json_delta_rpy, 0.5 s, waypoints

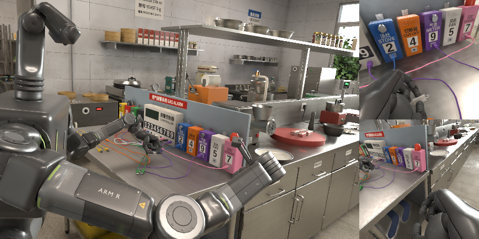R 576 14 133, -48 47 -74, 71 71 -1, 10, tips 18 29 106, 17 65 108, 7 43 74, -10 40 66, -21 40 59. L 437 598 39, 18 -46 -87, -93 -38 1, 1, tips 18 -35 106, 19 -56 108, 6 -45 63, -10 -42 56, -22 -41 51. Base. Camera 219 -746 526, 24 95 -21, 97 -23 6

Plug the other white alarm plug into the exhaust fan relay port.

{"right": {"position": {"x": 0.0, "y": 0.0, "z": -0.4}, "grip": 0.11, "thumb": {"thumb_x": -0.8, "thumb_y": 0.1, "thumb_z": 0.0}, "index": {"index_x": -0.2, "index_y": 0.2, "index_z": 0.0}, "middle": {"middle_x": 0.0, "middle_y": 0.1, "middle_z": 0.2}, "ring": {"ring_x": -0.1, "ring_y": -0.1, "ring_z": -0.1}, "little": {"little_x": 0.3, "little_y": 0.0, "little_z": 0.1}}, "left": {"position": {"x": 22.0, "y": 3.5, "z": 14.3}, "rotation": {"roll": 1.0, "pitch": 1.4, "yaw": 32.3}, "grip": 0.00, "thumb": {"thumb_x": 1.7, "thumb_y": -15.7, "thumb_z": -8.9}, "index": {"index_x": 3.3, "index_y": 15.9, "index_z": -10.6}, "middle": {"middle_x": 0.0, "middle_y": -0.1, "middle_z": -0.3}, "ring": {"ring_x": -1.0, "ring_y": -0.6, "ring_z": -1.7}, "little": {"little_x": 0.2, "little_y": -0.5, "little_z": -0.6}}, "base": {"forward": -0.1, "left": 0.0, "turn_left": 0.0}}
